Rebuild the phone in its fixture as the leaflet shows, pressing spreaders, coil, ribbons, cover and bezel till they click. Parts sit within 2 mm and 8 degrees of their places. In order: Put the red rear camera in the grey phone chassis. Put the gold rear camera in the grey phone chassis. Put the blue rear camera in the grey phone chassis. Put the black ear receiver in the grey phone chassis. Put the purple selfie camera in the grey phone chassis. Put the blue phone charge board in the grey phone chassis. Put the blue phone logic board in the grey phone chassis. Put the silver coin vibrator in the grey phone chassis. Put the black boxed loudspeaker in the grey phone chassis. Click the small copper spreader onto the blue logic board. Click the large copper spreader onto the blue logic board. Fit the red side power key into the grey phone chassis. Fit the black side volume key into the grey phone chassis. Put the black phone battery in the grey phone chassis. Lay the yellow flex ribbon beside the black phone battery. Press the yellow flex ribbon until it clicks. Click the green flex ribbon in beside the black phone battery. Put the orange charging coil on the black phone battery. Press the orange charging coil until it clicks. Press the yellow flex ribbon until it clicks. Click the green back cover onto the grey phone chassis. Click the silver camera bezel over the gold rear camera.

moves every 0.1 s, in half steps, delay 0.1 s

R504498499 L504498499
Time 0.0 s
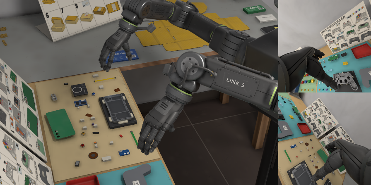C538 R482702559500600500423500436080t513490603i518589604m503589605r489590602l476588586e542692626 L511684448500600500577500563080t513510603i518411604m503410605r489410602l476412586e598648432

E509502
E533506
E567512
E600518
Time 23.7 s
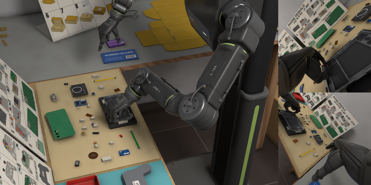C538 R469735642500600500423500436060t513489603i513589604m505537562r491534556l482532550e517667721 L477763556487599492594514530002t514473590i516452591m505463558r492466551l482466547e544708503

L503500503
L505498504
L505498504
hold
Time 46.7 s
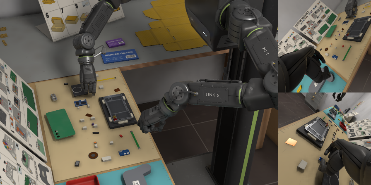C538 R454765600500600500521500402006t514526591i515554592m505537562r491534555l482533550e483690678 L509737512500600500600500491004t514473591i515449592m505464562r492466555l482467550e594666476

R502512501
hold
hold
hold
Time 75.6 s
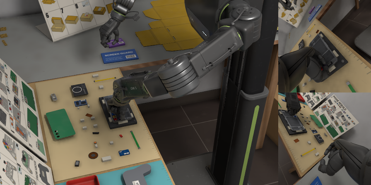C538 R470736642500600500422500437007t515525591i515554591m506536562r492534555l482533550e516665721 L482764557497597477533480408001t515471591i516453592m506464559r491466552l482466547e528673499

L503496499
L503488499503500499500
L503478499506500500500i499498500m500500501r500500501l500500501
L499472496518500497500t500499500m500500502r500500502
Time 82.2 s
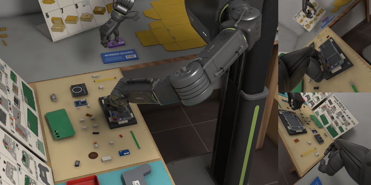C538 R470736642500600500422500437007t515525591i515554591m506536562r492534555l482533550e516665721 L480756555499600500543501410001t514471591i515450592m506464562r492466556l482467550e536673492

L506504502508456502500e511498491
L507504504510454503500
L507504504510452503500
L504502501510452503500
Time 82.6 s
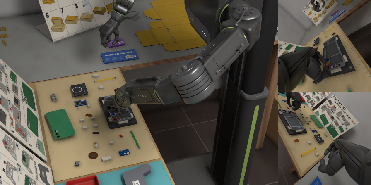C538 R470736642500600500422500437007t515525591i515554591m506536562r492534555l482533550e516665721 L480757556498600504564504423001t514471591i515450592m506464562r492466556l482467550e539675489

L503504499509450505500
L503504499509450505500
L503504497507450504500
L503504497507450504500
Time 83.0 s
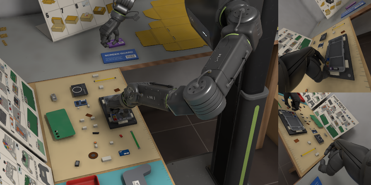C538 R470736642500600500422500437007t515525591i515554591m506536562r492534555l482533550e516665721 L481758556495600508582509444001t514471591i515450592m506464562r492466556l482467550e548688488

L504504499509450505500
L504506499509450505500
L504506499509450505500
L504506499507452504500
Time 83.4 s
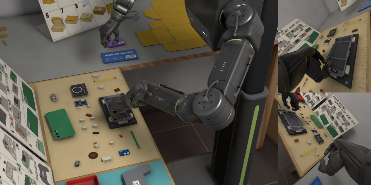C538 R470736642500600500422500437007t515525591i515554591m506536562r492534555l482533550e516665721 L481759556490599510594512469001t514471591i515450592m506464562r492466556l482467550e554697489

L504506499508452502500e515542519
L504506501508452502500
L504506501508452502500
L504506501507450504500
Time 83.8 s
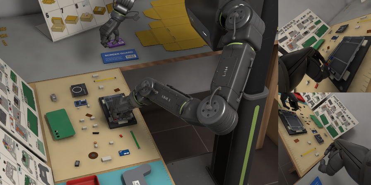C538 R470736642500600500422500437007t515525591i515554591m506536562r492534555l482533550e516665721 L481760556486598512599514497001t514471591i515450592m506464562r492466556l482467550e557704493

L503504503507452504500
L504504501507454504500
L504504501508458502500
L504506499504470501500e498520520
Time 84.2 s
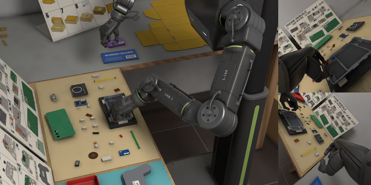C538 R470736642500600500422500437007t515525591i515554591m506536562r492534555l482533550e516665721 L482761556481598512596516524001t514471591i515450592m506464562r492466556l482467550e558711498

L504506499
L502506501
L502508501
hold
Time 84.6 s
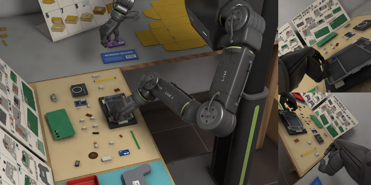C538 R470736642500600500422500437007t515525591i515554591m506536562r492534555l482533550e516665721 L482762557480597511593515534001t514471591i515450592m506464562r492466556l482467550e557712499

hold
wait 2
L503500499
L503504499
L504506499
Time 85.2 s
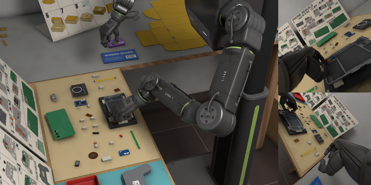C538 R470736642500600500422500437007t515525591i515554591m506536562r492534555l482533550e516665721 L482763557480597511593516534001t514471591i515450592m506464562r492466556l482467550e557713499

L504506499
hold
L503502499
hold
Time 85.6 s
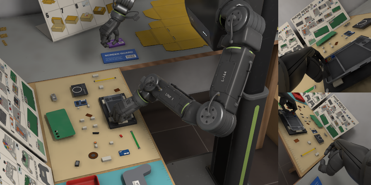C538 R470736642500600500422500437007t515525591i515554591m506536562r492534555l482533550e516665721 L482764557480597511593516534001t514471591i515450592m506464562r492466556l482467550e558713499

Lt500495500i500505500
hold
Li500505500
Lt500499499i500502499
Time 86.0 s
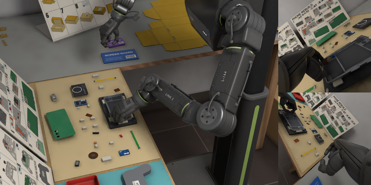C538 R470736642500600500422500437007t515525591i515554591m506536562r492534555l482533550e516665721 L482764557480597511593516534000t514468591i515453593m506464562r492466556l482467550e558713499

Lt501499498m500500498r500500498l500500498
hold
L503500499m500500498r500500497l500500498
L503498497m500500498
